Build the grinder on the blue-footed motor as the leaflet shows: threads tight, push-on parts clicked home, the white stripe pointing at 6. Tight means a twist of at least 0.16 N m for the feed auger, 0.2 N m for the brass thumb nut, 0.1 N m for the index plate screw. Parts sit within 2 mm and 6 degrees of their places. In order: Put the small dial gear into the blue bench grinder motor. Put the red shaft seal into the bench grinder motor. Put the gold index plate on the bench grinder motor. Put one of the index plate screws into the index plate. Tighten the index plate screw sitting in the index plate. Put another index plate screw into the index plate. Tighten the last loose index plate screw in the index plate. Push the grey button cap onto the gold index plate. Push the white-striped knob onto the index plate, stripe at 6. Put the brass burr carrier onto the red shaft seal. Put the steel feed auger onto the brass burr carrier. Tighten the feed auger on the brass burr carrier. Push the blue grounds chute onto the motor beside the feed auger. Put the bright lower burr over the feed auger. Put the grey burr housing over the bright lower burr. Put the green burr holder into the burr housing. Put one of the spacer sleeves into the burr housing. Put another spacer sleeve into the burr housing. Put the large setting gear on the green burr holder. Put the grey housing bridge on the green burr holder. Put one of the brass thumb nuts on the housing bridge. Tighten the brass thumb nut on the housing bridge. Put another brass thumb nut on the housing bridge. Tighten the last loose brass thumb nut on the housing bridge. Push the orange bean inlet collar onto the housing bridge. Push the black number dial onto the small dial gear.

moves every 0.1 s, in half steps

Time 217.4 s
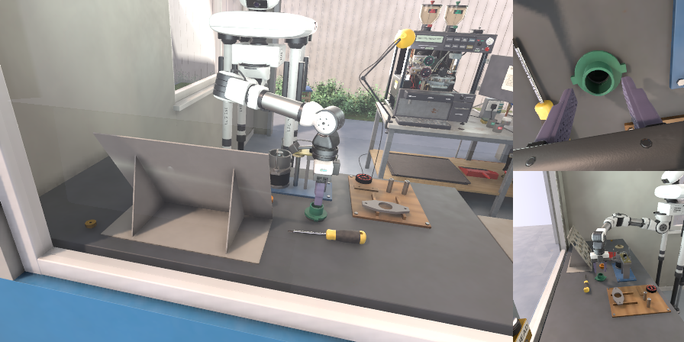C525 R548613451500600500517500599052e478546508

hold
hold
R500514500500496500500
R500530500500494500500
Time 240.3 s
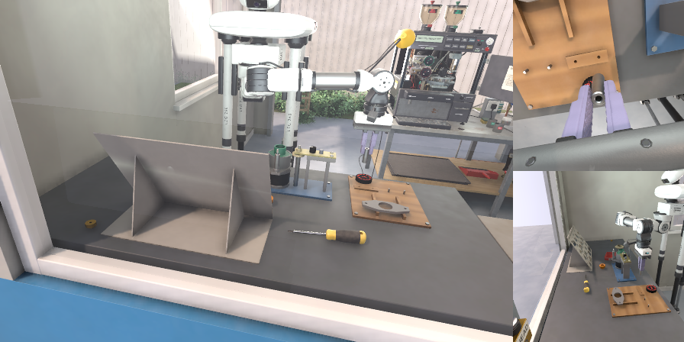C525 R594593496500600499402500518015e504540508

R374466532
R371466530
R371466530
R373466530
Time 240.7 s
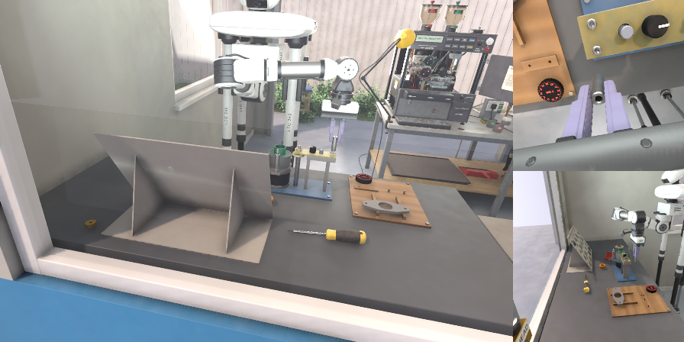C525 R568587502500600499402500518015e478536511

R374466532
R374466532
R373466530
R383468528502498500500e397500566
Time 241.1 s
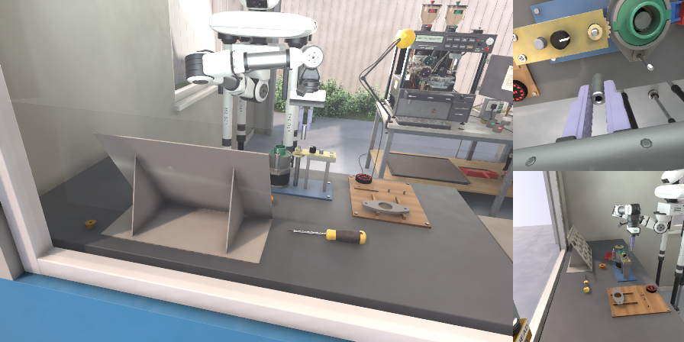C525 R539579509500600499402500518015e453535522

R399474525
R426488518
R453500511
R476510504
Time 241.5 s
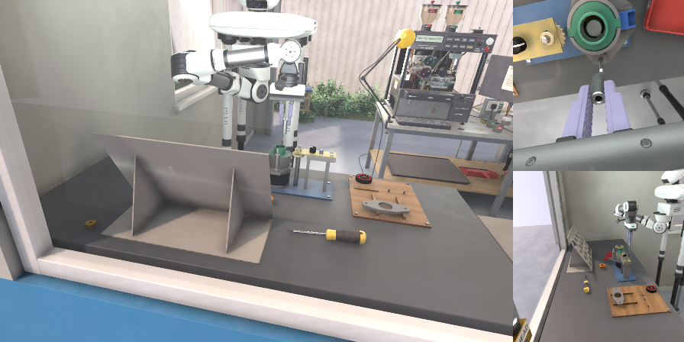C525 R526577513500600500401500517015e439537532

R492510501
hold
hold
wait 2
R500504498
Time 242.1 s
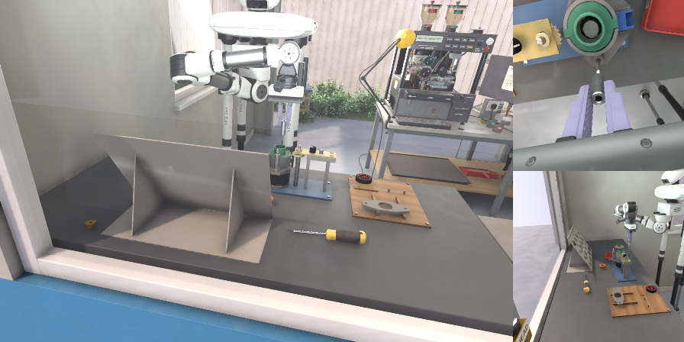C525 R525578513500600500401500517015e438537533

R500508498
R500512500
R500512500
R500512500
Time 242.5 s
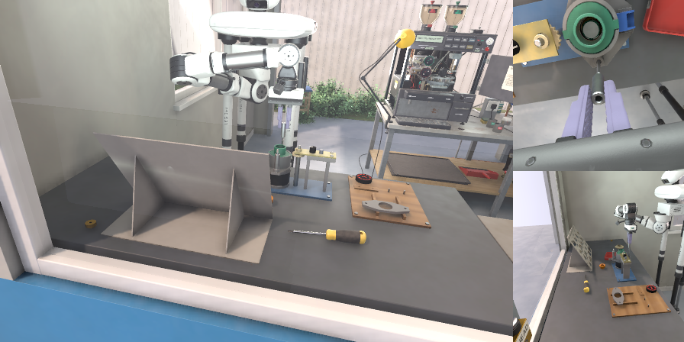C525 R525580513500600500401500517015e438538532

R500510500
R500508500
R500508500
hold
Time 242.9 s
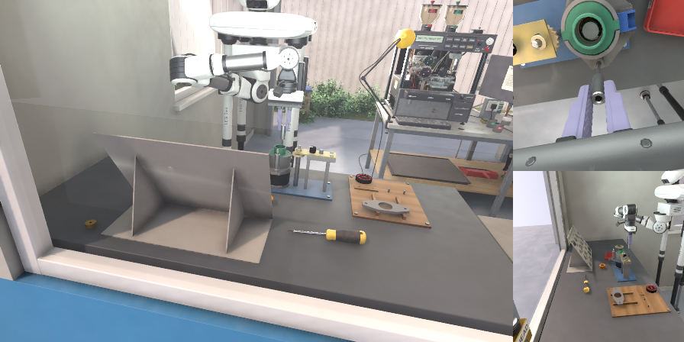C525 R525582513500600500401500517015e438539532

hold
hold
R500516500
R500534500
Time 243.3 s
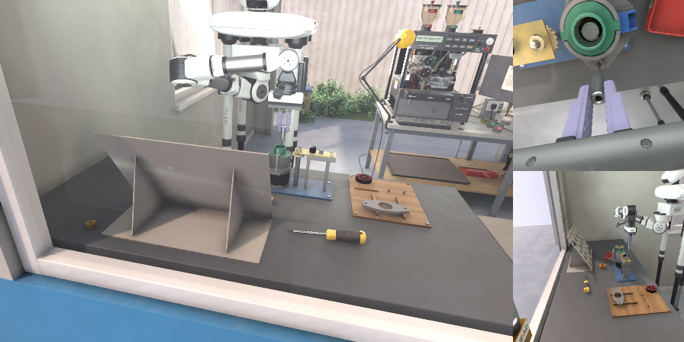C525 R525584513500600500401500517015e438540532

R500550500
R500552500
R500548500
R500540500
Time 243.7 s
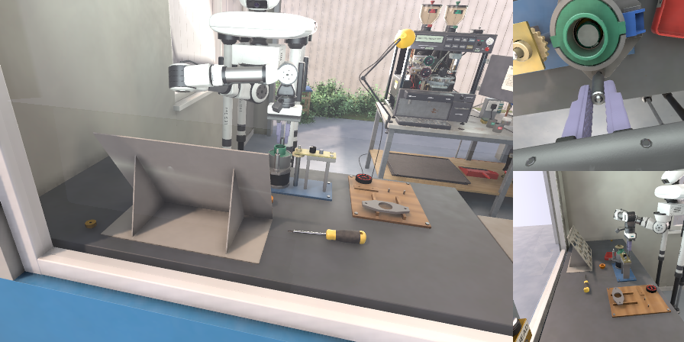C525 R525594513500600500401500517015e437545531

R500528500
R500514500
R500504500
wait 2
R500500500500500500510
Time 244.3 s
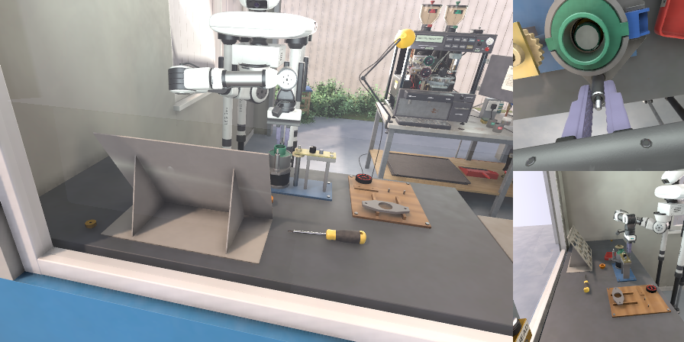C525 R525597513500600500401500517015e437547531

R500500500500500500507
hold
hold
hold
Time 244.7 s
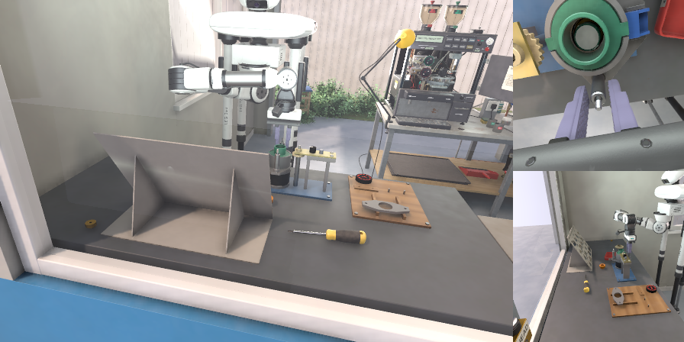C525 R525597513500600500401500517022e437547531

hold
hold
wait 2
R500478500
R496454501
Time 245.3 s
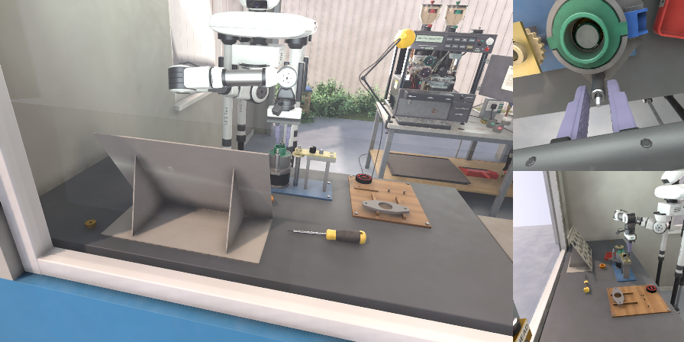C525 R525594513500600500401500517022e437546531

R484434499500502500500
R465432498
R436454496500504500500e457482553
R407486493500506500500e438482583
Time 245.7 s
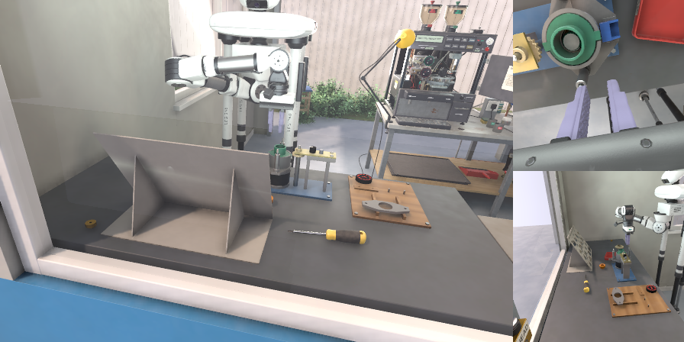C525 R516583512500600500402500519022e432541537

R383516494500508502500e424500602
R370532492500508502540
R367538495500508500540
R367540499500508500540e445520618
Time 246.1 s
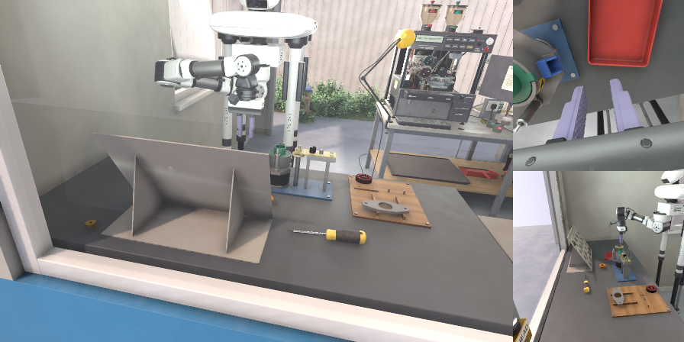C525 R490589511501600500403501524035e418546559

R367540509500510502536e456504624
R369538519500510502500
R371540529500510500500
R373542538500510500500
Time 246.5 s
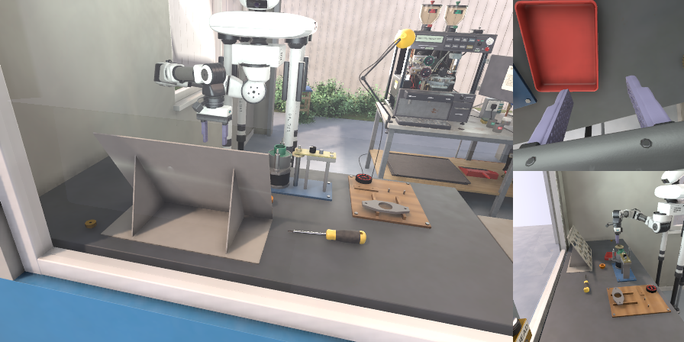C525 R463598515501600500405501531063e410551584

R377542552500510502500
R383540561498508502500
R386540566500508502500
R389540570500510502500
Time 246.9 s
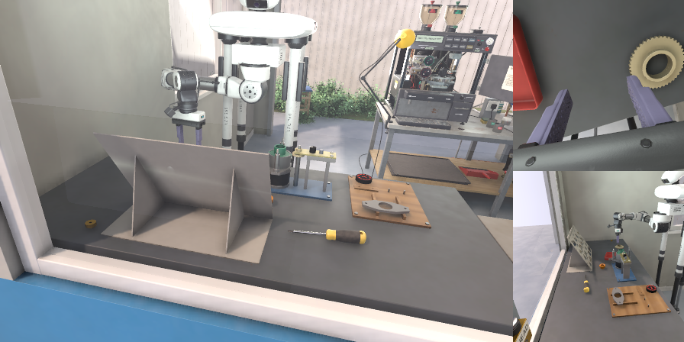C525 R439606528501600500407501537063e409560609

R397540566500510502500
R410540560500508502500
R436542541
R464544523
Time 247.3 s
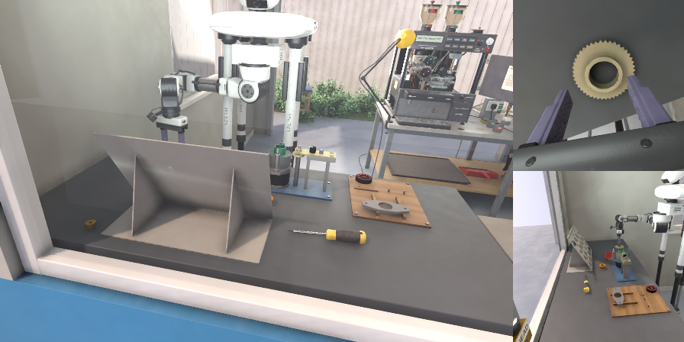C525 R423614538500600500409500541063e414566627

R487534509500502500500
R496520503500502500500
hold
hold
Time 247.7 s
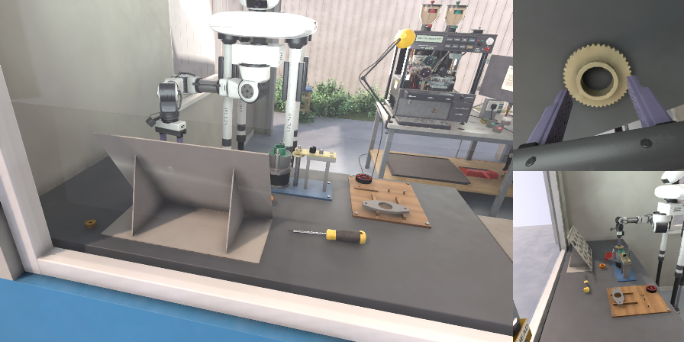C525 R422618539500600500409500542063e415568629

hold
R502514500
R502528500
R502532500
R500528500
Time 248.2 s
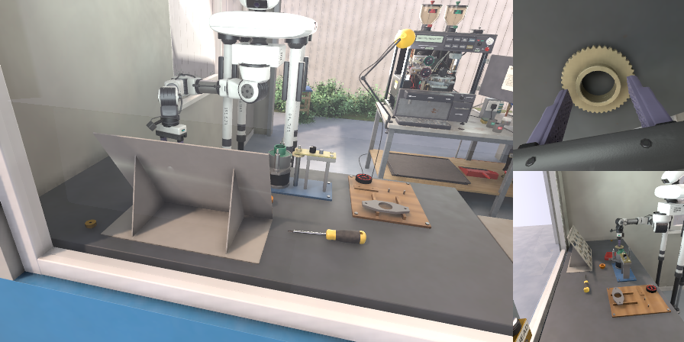C525 R423622539500600500409500542063e415570629

R500518500
R500510500
R500504500
hold
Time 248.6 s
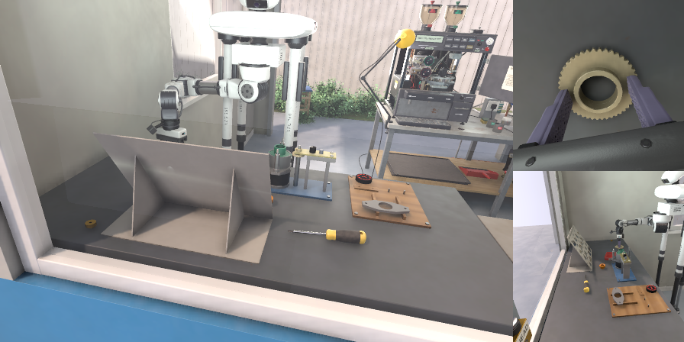C525 R423625539500600500409500542063e415571629

hold
R500500500500500500470
hold
hold
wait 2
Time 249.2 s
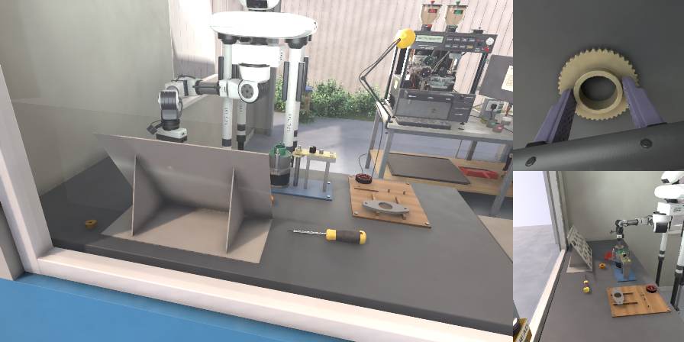C525 R423625539500600500409500542051e415571629

hold
hold
hold
R500480500
R500456500
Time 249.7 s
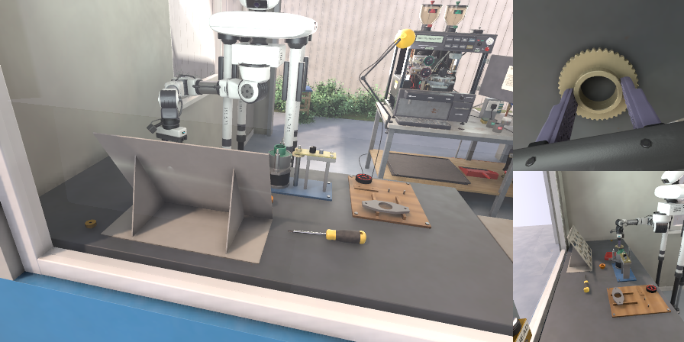C525 R423624539500600500409500542050e415571629

R506432499
R517422493
R543430482
R570446470
